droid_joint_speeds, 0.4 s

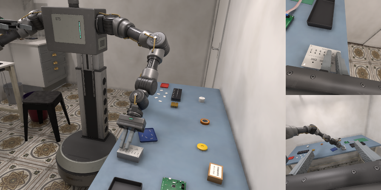R joints 50 37 -18 134 -57 6 -93, 435 -72 439, 16 98 -7, 98 -15 11, 110. L joints 75 62 -119 77 4 -9 -80, 656 536 46, 79 -6 -61, -8 -100 0, 13. Torso joints 761. Camera 1260 738 549, -89 -20 -40, -24 97 4

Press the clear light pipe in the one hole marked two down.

[0.01, 0.00, 0.00, 0.00, 0.00, 0.00, 0.01, 0.00, 0.42, -0.16, -0.11, -0.23, -0.92, 0.36, 0.20, 0.89, -0.002]
